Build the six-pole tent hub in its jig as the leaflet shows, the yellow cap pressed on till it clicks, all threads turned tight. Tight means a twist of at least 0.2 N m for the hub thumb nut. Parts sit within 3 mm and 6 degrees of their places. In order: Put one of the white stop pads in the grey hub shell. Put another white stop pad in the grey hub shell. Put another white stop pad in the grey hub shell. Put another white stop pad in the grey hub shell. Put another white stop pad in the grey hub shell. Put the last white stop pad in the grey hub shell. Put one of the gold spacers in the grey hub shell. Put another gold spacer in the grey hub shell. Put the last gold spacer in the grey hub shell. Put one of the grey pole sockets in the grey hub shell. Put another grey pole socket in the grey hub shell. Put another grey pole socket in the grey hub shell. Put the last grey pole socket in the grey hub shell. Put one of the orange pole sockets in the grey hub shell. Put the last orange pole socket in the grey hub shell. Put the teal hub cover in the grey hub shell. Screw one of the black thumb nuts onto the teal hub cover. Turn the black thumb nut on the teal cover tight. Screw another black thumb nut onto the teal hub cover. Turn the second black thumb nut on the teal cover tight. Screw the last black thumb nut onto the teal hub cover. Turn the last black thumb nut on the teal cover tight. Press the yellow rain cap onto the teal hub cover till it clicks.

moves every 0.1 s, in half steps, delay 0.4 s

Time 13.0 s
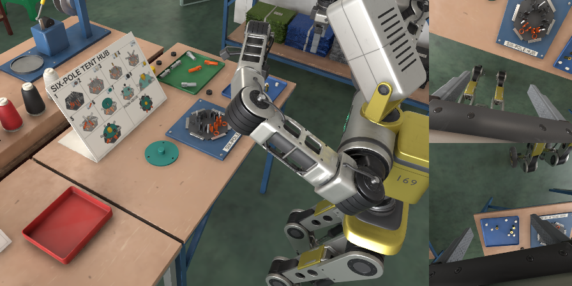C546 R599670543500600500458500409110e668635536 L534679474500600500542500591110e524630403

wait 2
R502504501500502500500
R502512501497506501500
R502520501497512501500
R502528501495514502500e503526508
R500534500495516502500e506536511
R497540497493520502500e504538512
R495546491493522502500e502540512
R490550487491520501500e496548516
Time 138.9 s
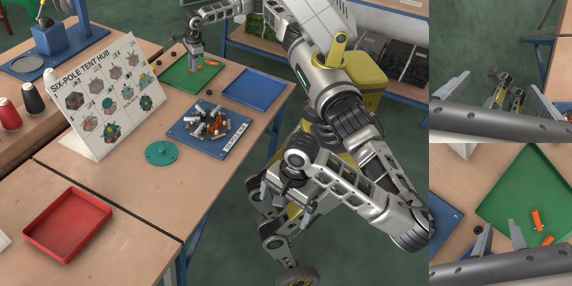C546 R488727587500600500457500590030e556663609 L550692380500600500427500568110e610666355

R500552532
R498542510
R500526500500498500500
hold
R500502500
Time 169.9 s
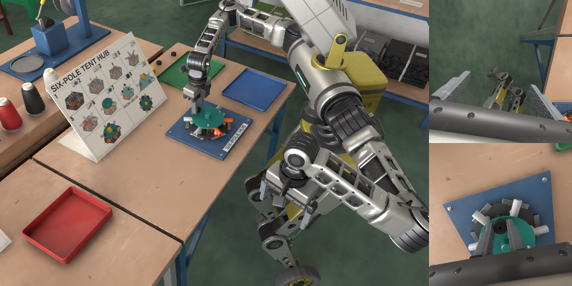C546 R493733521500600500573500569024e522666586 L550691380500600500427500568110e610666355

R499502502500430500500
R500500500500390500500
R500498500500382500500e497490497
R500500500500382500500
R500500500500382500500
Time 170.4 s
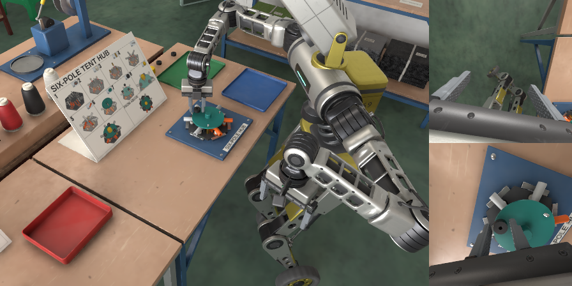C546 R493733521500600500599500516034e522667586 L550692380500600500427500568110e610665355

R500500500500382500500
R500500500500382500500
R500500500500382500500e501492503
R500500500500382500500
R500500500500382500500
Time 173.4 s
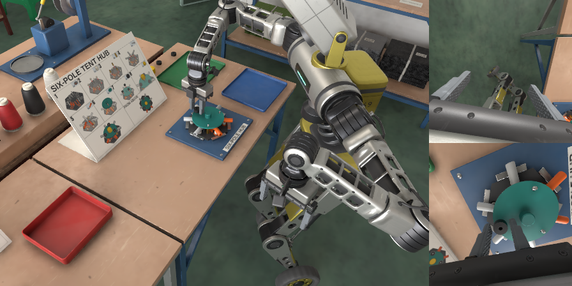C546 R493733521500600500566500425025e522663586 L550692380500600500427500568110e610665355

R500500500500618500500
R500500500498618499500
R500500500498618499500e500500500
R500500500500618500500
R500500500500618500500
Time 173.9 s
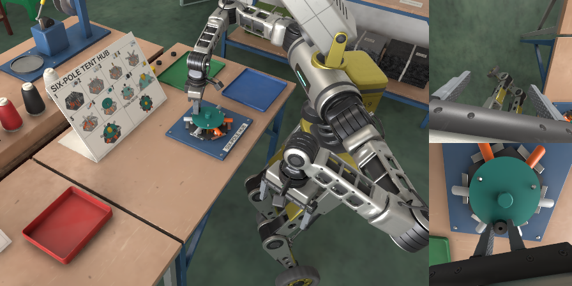C546 R493733521500600500463500407025e522663586 L550692380500600500427500568110e610665355

R500500500500618500500
R500500500500618500500e500500500
R498500499500620500500
R498500499500620500500
R498500499500618500500
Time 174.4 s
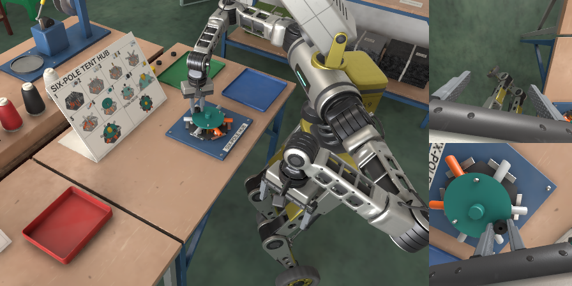C546 R493733521500600500400500492025e522665586 L549691380500600500427500568110e610666355

R498500499500618500500e501500503
R498500499500618500500
R498500499500618500500
R498500499500618500500
R498500499500618500500e501500503
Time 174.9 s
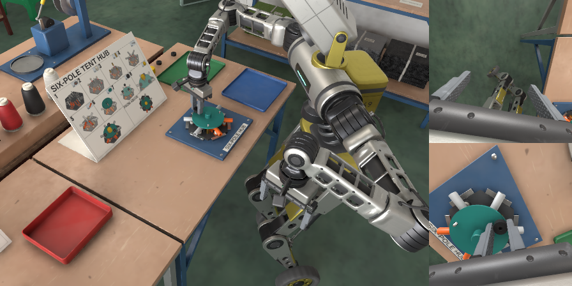C546 R493733521500600500450500586025e522665586 L550692380500600500427500568110e610665355

R498500499500618500500
R500500500500618500500
R500502500500618500500
R500502500500618500500e500502500
R500502500500602500510
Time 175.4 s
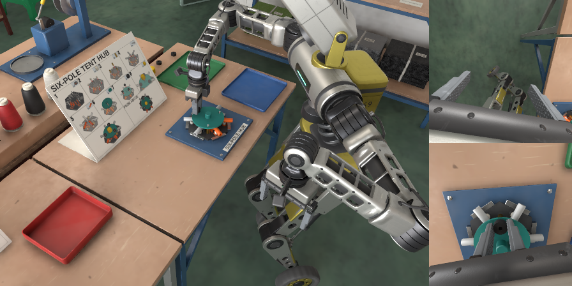C546 R493733521500600500555500583025e522666586 L550692380500600500427500568110e610665355

R500500500500520500509
R500500500500430500500
R500500500500390500500e497492497
R500500500500382500500
R498500499500382500500
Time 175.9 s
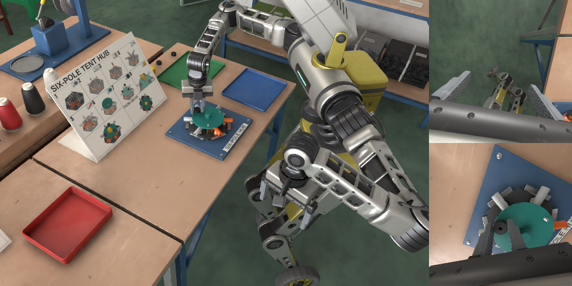C546 R493733521500600500600500501035e522667586 L550692380500600500427500568110e610665355

R500500500500382500500
R500500500500382500500e498490499
R500500500500382500500
R500500500500382500500
R500500500500382500500
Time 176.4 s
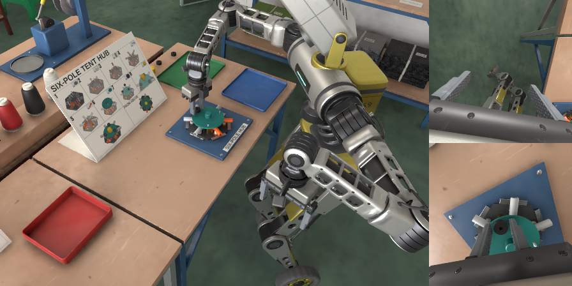C546 R493733521500600500551500586034e522666586 L549691380500600500427500568110e610666355

R500500500500382500500
R500500500500382500500e501492503
R500500500498382499500
R500500500498382499500
R500500500500382500500
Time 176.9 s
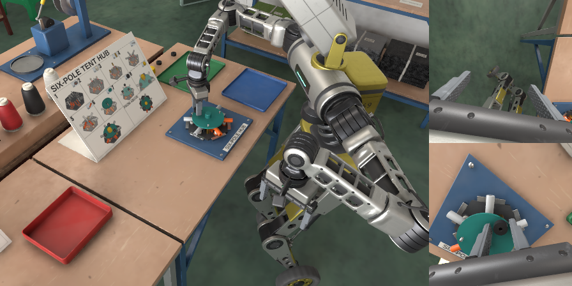C546 R493733521500600500445500584034e522665586 L549691380500600500427500568110e610666355

R500500500500382500500
R502500501500382500500e498490499
R500500500500382500500
R500498500500382500500
R500500500500382500500
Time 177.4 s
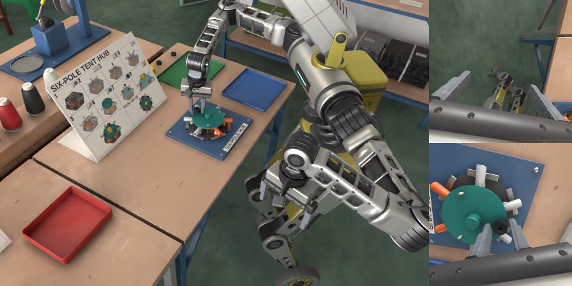C546 R493733521500600500401500487034e522664586 L550692380500600500427500568110e610665355

R500500500500382500500
R500500500500382500500
R500500500500382500500e497494501
R500500500500382500500
R500500500500382500500
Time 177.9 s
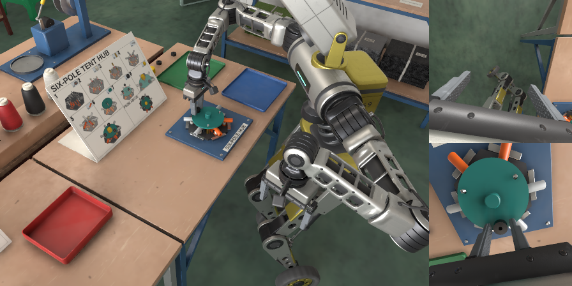C546 R493733521500600500478500402034e522663586 L550692380500600500427500568110e610665355

R500500500500390500500
R500500500500432500500
R500500500500476500500
hold
hold
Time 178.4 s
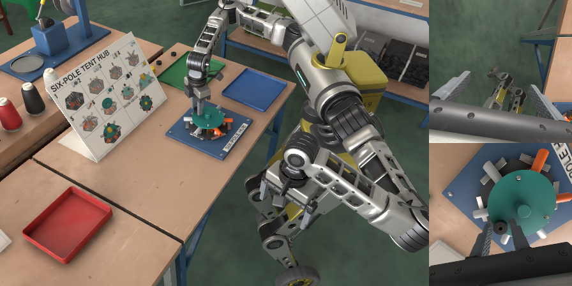C546 R493733521500600500570500429034e522663586 L550692380500600500427500568110e610665355

R500500500500550500466e497496501
R500500500500600500500
R498500499500618500500
R498500499500618500500e498500499
R498500499500618500500
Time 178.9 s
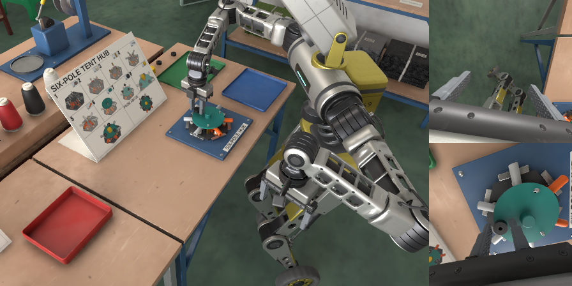C546 R493733521500600500580500441034e522663586 L550692380500600500427500568110e610665355

R498500499500618500500
R498500499500618500500
R498500499500618500500e498496499
R498500499500618500500
R500500500500618500500
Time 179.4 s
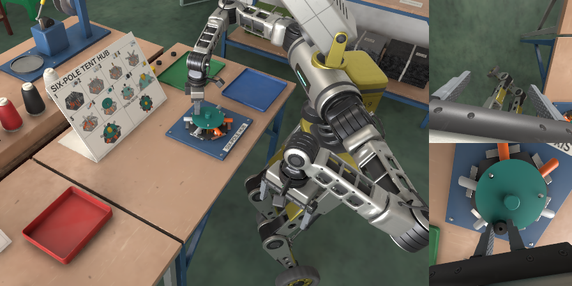C546 R493733521500600500484500401024e522663586 L550692380500600500427500568110e610665355

R500500500500618500500
R500500500500618500500
R500500500500618500500
R500500500500618500500e501498503
R500500500500618500500
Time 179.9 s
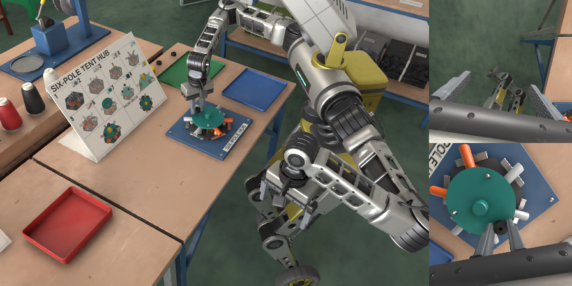C546 R493733521500600500404500471024e522664586 L549692380500600500427500568110e610665355

R500500500500618500500
R500500500500618500500
R500500500500618500500e501500503
R500500500500618500500
R500500500500620500500
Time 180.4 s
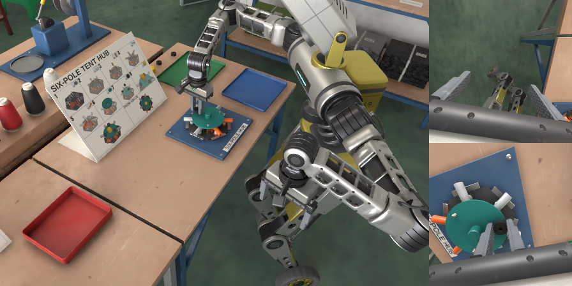C546 R493733521500600500432500573024e522665586 L549692380500600500427500568110e610665355

R500500500500620500500
R500500500500618500500e501500503
R500500500500618500500
R500500500500618500500
R500500500500618500500
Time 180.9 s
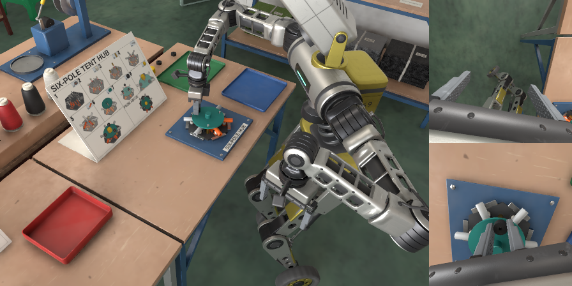C546 R493733521500600500536500593024e522666586 L550692380500600500427500568110e610665355

R500500500500602500510e500502500
R500500500500520500500
R500500500500430500500
R500500500500388500500e501492503
R500500500500382500500
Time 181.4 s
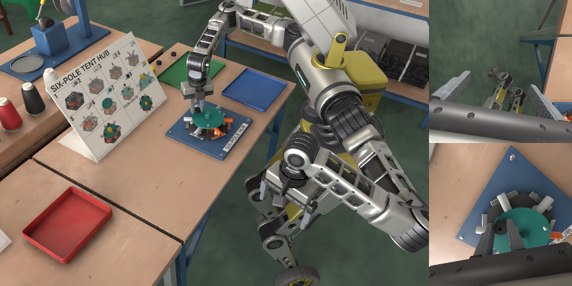C546 R493733522500600500599500510024e522667586 L550692380500600500427500568110e610666355

R498500499500382500500
R500502500500382500500
R500500500500382500500
R500500500500382500500e498490499
R500500500500382500500
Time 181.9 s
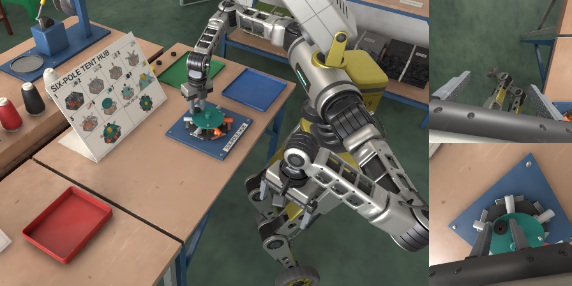C546 R493733521500600500569500573034e522666586 L550692380500600500427500568110e611665355

R501498498500382500500
R500498500500382500500
R500500500500382500500
R500500500500382500500e501494503
R500500500500382500500
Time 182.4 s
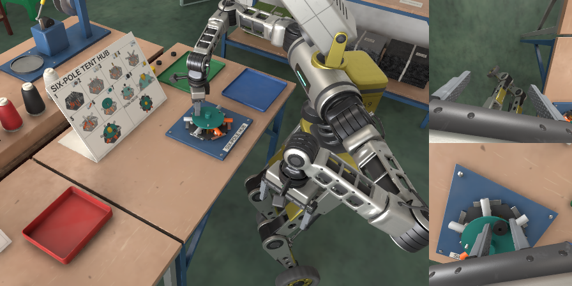C546 R493733521500600500465500594034e522665586 L549692380500600500427500568110e610665355

R500500500500382500500
R500502500500382500500
R500500500500382500500e498492499
R500500500500382500500
R500498500500382500500
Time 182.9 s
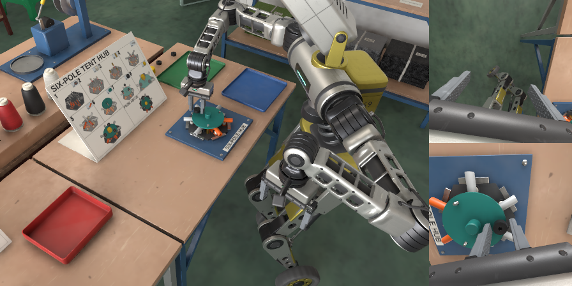C546 R493733521500600500400500510034e522664586 L550692380500600500427500568110e610665355

R500500500501384498500
R500500500500384500500
R500500500500382500500e498492499
R502500501500382500500
R500500500500382500500
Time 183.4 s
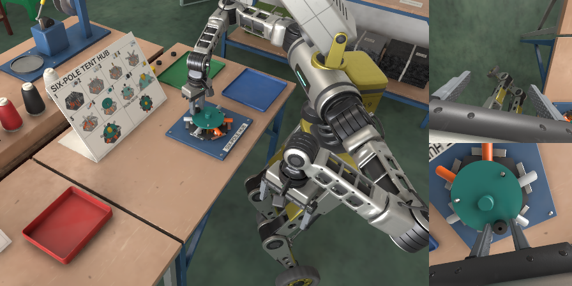C546 R493733521500600500447500415034e522664586 L549692380500600500427500568110e610666355

R500500500500382500500
R498500499500390500500
R500500500500430500500
R500500500e498494499
Re498494499
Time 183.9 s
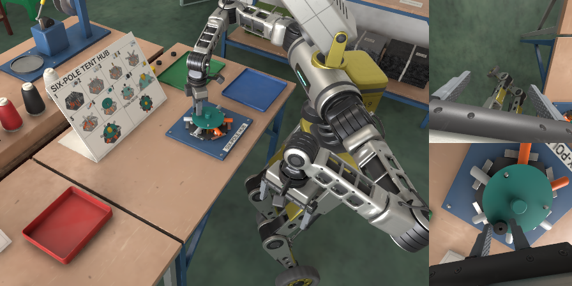C546 R493733521500600500553500415034e522663586 L550692380500600500427500568110e610665355

hold
R500500500500508500466
R500500500500550500500
R500500500500594500500
R500500500500614500500
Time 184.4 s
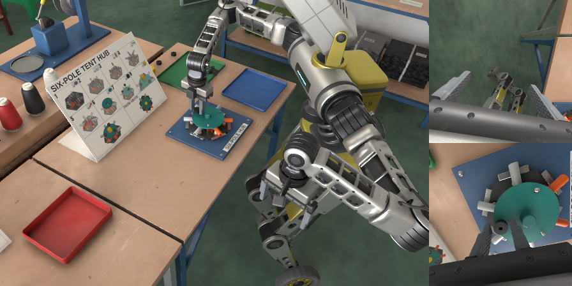C546 R493733521500600500583500444034e522662586 L550692380500600500427500568110e610665355

R500500500500618500500e498500499
R500500500500618500500
R500500500500618500500
R500500500500618500500e500502500
R500500500500618500500
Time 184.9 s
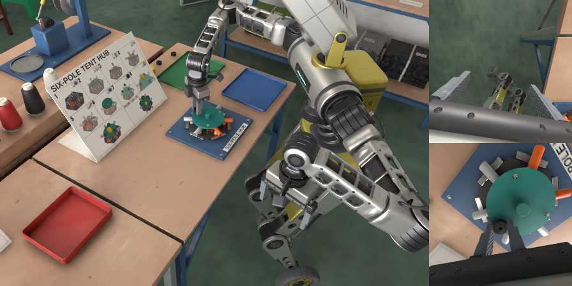C546 R493733521500600500527500404025e522663586 L550692380500600500427500568110e610665355

R500500500500618500500
R500500500500618500500e500502500
R501500498500618500500
R501500498500618500500
R500500500500618500500e500502500
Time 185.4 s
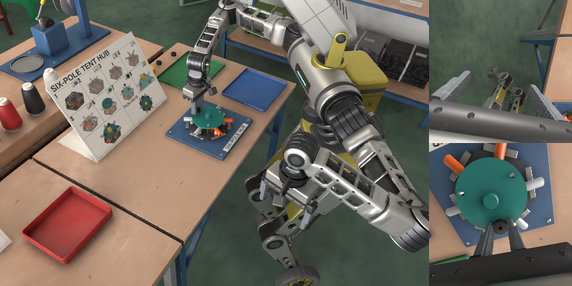C546 R493733522500600500419500442025e522664586 L549691380500600500427500568110e610665355

R498500499500618500500
R498500499500618500500
R498500499500618500500e498498499
R498502499500618500500
R498502499500618500500
